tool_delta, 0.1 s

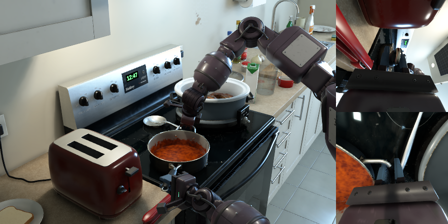R 74 718 1337, -12 93 34, 24 -31 92, 14. L -7 688 925, -66 13 74, 4 -98 20, 15. Camera 778, 0 43 90, 100 0 0

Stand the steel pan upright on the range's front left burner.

R500501497501501500486 L500502499501500501486
